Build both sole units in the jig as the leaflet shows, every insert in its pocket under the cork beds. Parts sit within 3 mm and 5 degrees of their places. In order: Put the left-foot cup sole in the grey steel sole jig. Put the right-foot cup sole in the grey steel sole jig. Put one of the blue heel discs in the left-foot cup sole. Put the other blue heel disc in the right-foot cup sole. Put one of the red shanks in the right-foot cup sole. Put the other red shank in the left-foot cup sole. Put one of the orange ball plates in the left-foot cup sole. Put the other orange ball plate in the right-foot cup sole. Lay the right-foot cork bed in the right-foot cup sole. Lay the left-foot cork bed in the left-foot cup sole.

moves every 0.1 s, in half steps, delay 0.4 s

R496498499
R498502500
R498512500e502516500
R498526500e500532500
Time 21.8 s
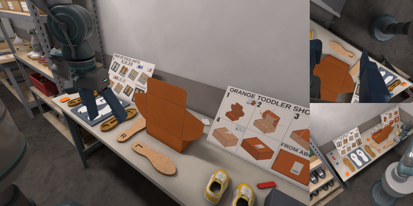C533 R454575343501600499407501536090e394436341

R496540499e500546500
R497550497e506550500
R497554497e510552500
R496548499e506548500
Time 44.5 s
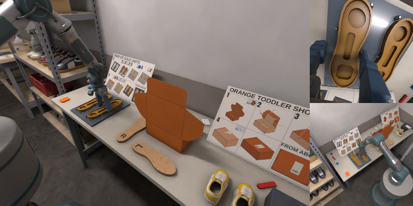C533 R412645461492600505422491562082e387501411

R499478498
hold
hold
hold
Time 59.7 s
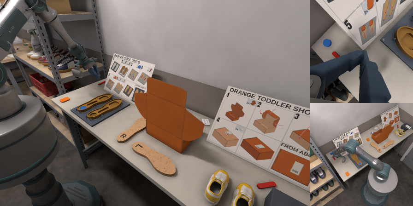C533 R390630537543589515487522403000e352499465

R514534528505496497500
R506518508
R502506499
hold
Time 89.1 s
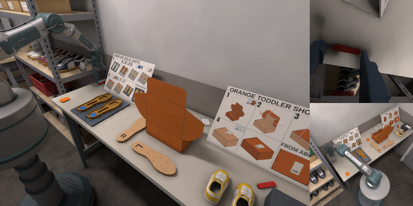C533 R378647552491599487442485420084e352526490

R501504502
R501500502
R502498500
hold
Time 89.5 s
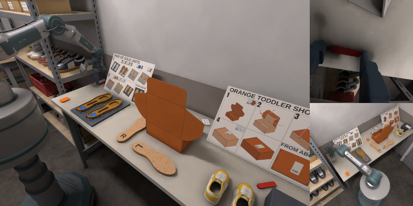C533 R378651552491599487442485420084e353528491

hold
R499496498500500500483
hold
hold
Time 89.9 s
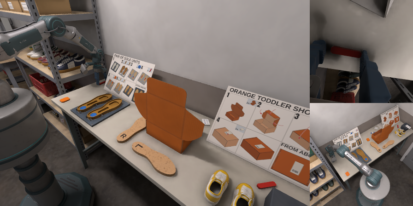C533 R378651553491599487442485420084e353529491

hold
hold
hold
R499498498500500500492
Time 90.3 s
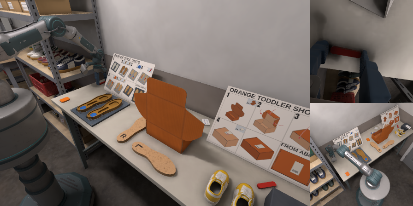C533 R378651553491599487442484420074e353529491

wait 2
R499484498
R497470495
R489468477
R480476450
R482476415
R489472388
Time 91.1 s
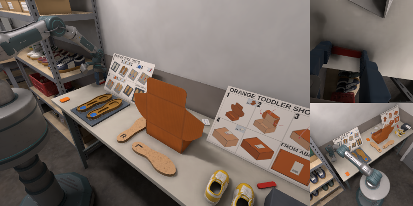C533 R378650553491599487442484420074e353529491

R502468367500502500500
R512468359
R521470357498502501500
R525472356498502501500
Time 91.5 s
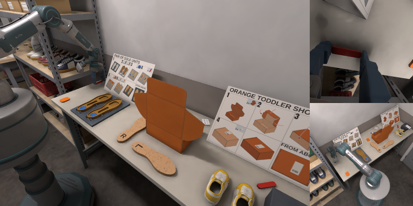C533 R375645541491599488442485420074e352517487

R529474357
R534476356496504499500
R537480359496504499500
R541482360498504500500
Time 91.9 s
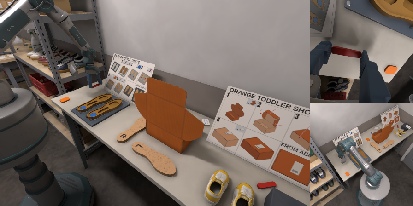C533 R379639513491599489441486420074e355498474

R545486361
R551490362498502500500
R558498366496502499500
R566506374496504499500
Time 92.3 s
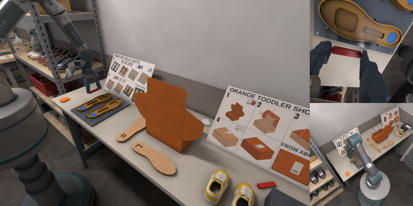C533 R386635485491599489440485422074e361487460

R573518398
R574528428
R559530463
R540524487
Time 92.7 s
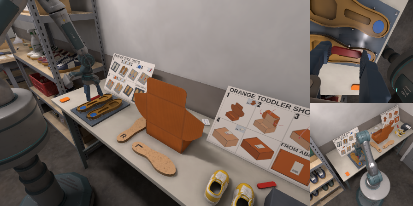C533 R397634458490599489438485423074e370482444

R520512501
hold
hold
R499498498
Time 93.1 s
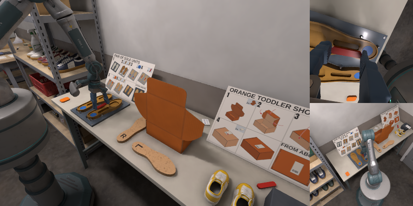C533 R410639445490599488438484423074e381487435

hold
hold
hold
hold
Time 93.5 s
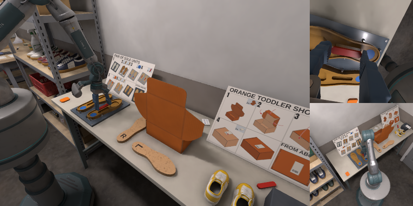C533 R412640445490599488438485423074e383489436

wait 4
R496508499
R496516499
R497518497
R497512497
R496508499
R498506500
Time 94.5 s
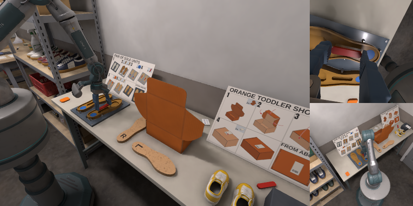C533 R412641445490599488438484423074e383490436

R498504500
R498504500
hold
R498502500500500500510
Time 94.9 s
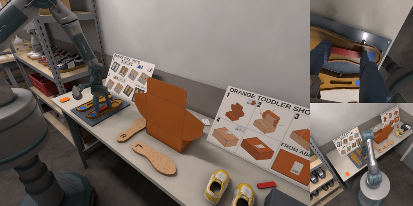C533 R412645445490599488438484423074e385492437

R498502500500500500508
hold
hold
R498496500
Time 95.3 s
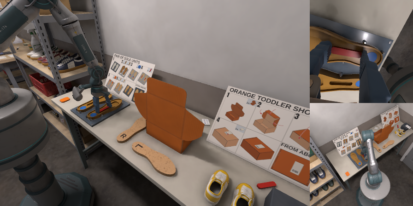C533 R412646445491599488438485423074e386493437

R497496497
hold
R495496497
R497496497
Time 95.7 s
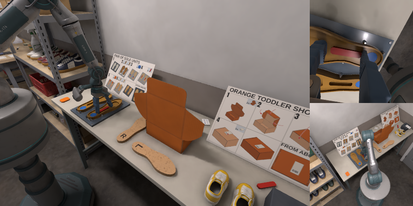C533 R412646445491599488438485423082e386493437

hold
hold
hold
R496484499
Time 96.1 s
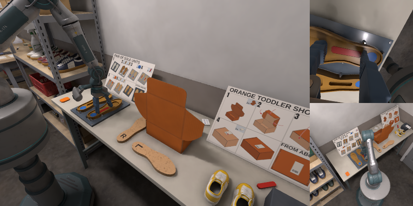C533 R412646445491599488438485423082e386493437

R496468499
R498444500500502500500
R499428498500504502503
R503404497500508500500
R507386498500510500500
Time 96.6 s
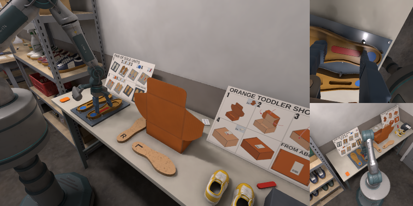C533 R412645445491599488438485423082e385492436

R514370495500514500500
R518364494500516502500
R527364492501516502500
R533366490500516500500
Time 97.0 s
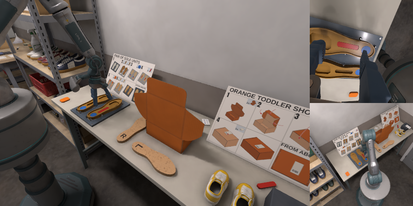C533 R412628445490599489435485426085e378483432

R543368486500518500500
R549370483500520500500
R560376482500518502500
R571382480500516502500
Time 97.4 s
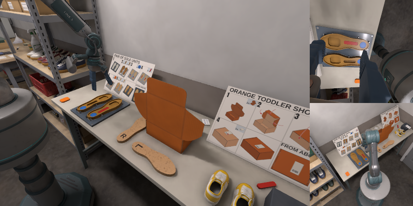C533 R417601443489599490427485433085e364470424

R580392477500516502500
R585400474500514500500
R580422475498510500500
R569444478498506500500
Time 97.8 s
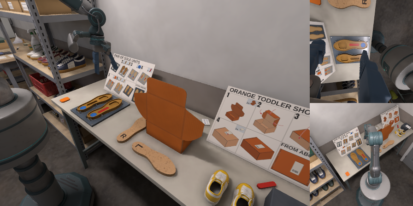C533 R426579441488599492420485442085e358465418

R540472487
R514488493
R499498498500500498500
hold
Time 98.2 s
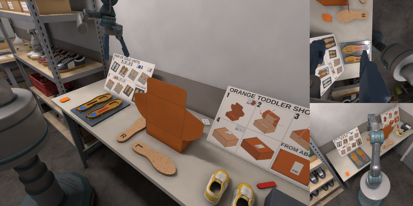C533 R445558436486599493415485450085e364467415

hold
B500499500
B498494500
B496486500
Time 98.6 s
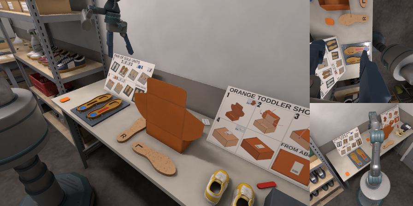C533 R449556435486599493414485451085e367470415

B493478500
B491471500
B488464500
B486457500
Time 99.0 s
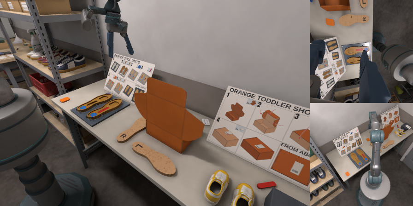C533 R449556434487599493414485451085e368470415

B484451500
B483446500
B481441500
B480436501
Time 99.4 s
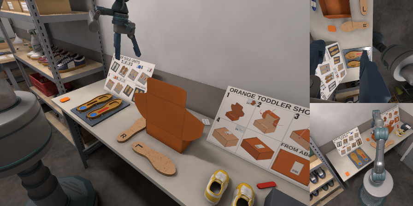C533 R460556425487599493414485451085e377470407

B479432501
B478430500
B477428500
B476427500
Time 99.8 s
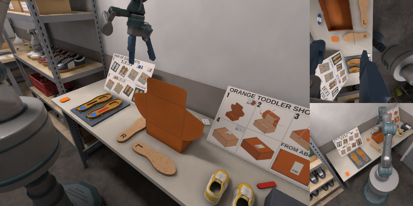C533 R478556411487599493414485451085e394470393

B476426500
B477427500
B478428500
B478430500
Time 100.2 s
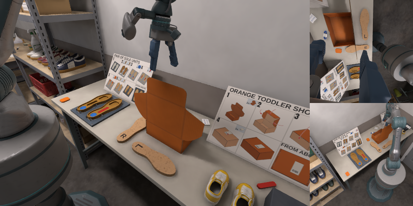C533 R502556392487599493414485451085e417470375

B478433500
B480437500
R494496499 B481441500
B483446500
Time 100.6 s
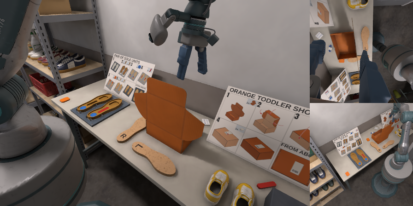C533 R526556372487599493414485451085e441470355

B485452500
B487458500
B489465500
B491472500
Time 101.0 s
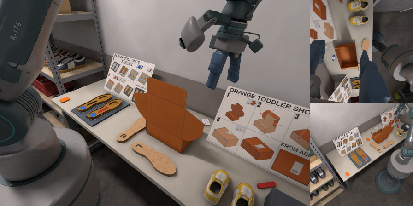C533 R546556356487599493414485451085e462469338

B493479500
B495486500
hold
hold
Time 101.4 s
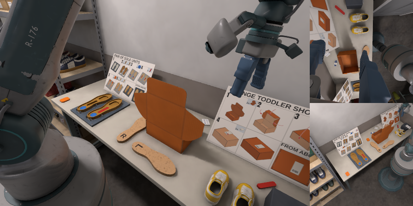C533 R559556346487599493414485451085e477469327

hold
hold
hold
R521510491500502500500
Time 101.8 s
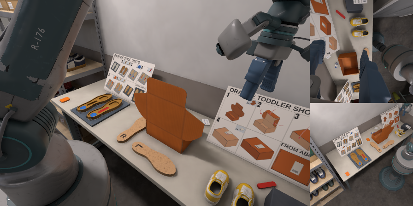C533 R564556342487599493414485451085e482469322

R541526483500504500500
R561556478500506500500
R566580475500510500500
R566598473500514498500
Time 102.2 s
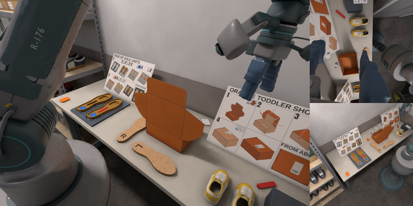C533 R563556342487599493414485451085e482470322

R564606475500516498500
R562610476500516498500
R557614477499516498500
R553618478499518498500
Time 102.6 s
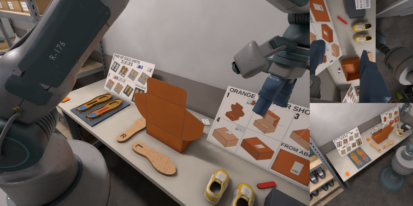C533 R576569338486599493412484456085e493478322

R548620481500518498500
R543622484500518498500
R539624485499516498500
R532626487499516496500
